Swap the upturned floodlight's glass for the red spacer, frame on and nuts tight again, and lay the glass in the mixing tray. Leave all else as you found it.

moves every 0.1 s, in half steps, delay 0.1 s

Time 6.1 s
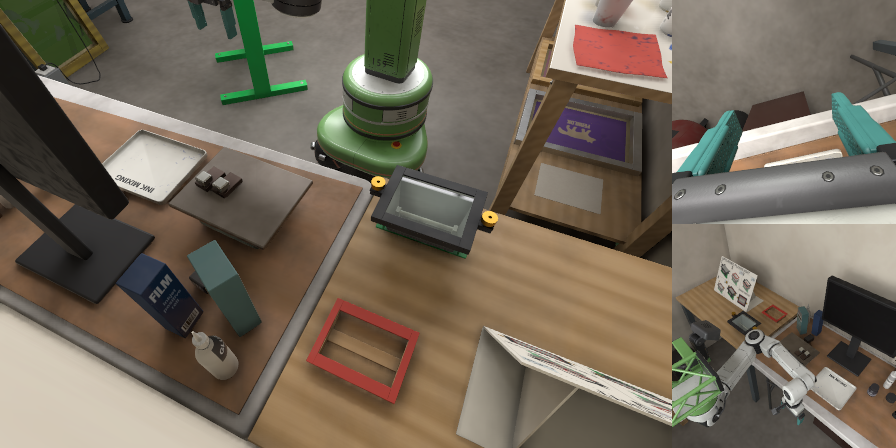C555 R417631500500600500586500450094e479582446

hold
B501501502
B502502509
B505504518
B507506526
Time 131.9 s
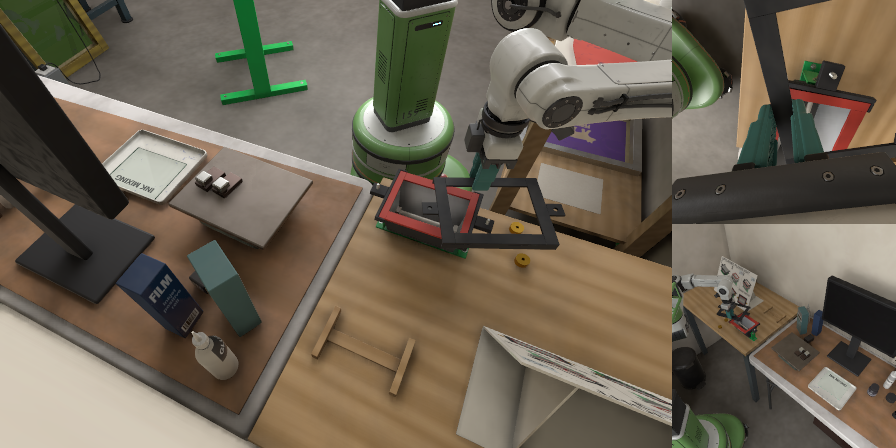C555 R559635369501600500491500400020e641583373

R428518549499548502500e427512465
R457528529499530502500e458516480
R484530512
R497520501500502500500
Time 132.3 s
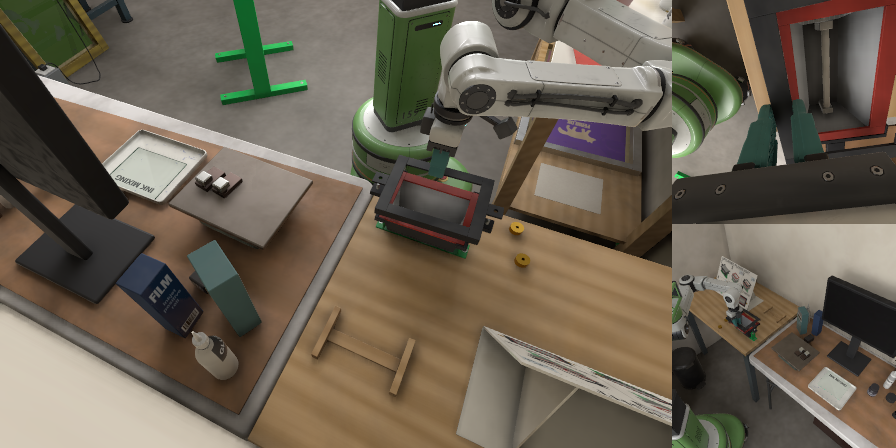C555 R545639379500600500460500408020e626585366

hold
hold
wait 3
R502500501
hold
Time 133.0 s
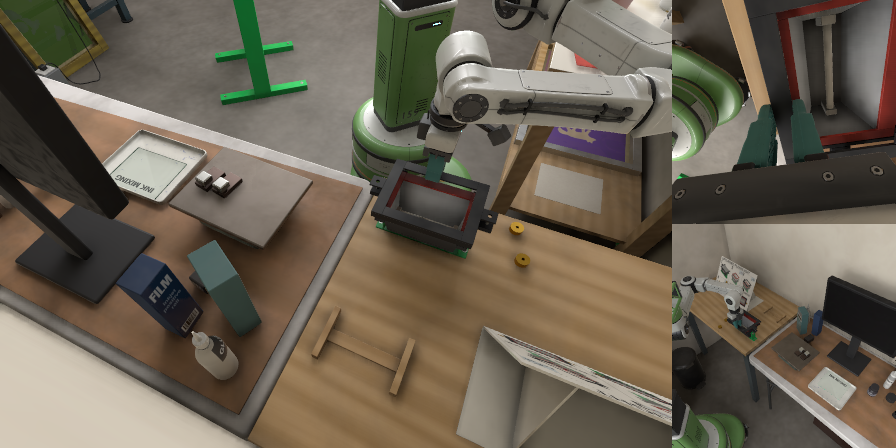C555 R544642379500600501459501409020e625587365

hold
R500498500
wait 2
R498498499
R498498499497500501500
R498504499
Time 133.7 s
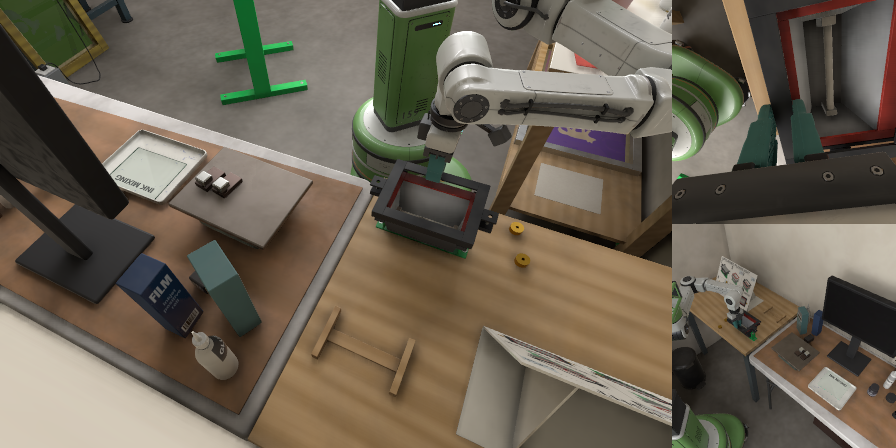C555 R545642379500600500459501409020e626587365

R500508500
R500512500
R500512500
hold
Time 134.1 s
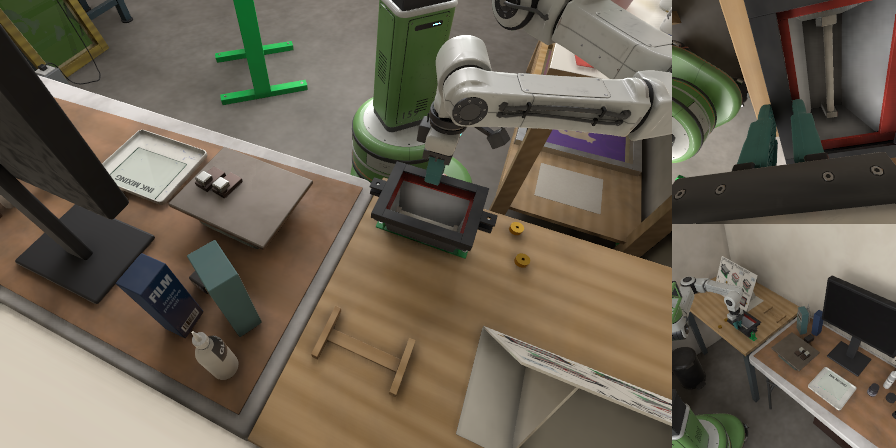C555 R545644379500600500459500409020e626588365

hold
hold
R500506500
R500510500
R500508500
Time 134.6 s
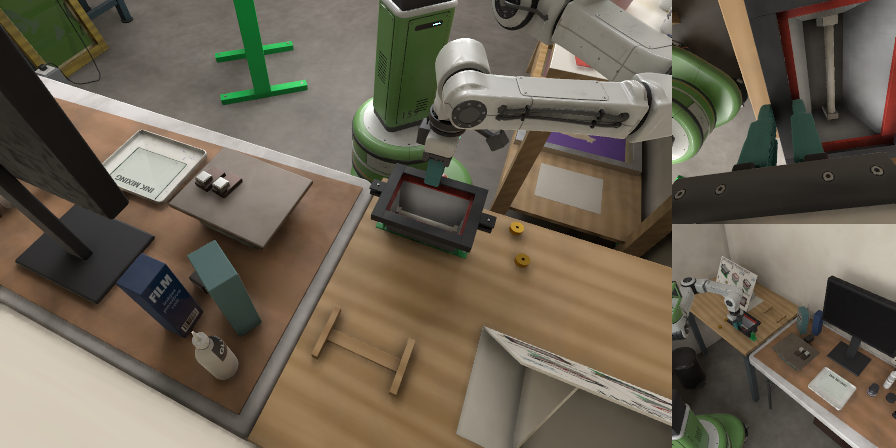C555 R545645379500600500459500409020e626589365

hold
hold
R499500502500500500512
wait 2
R500500500
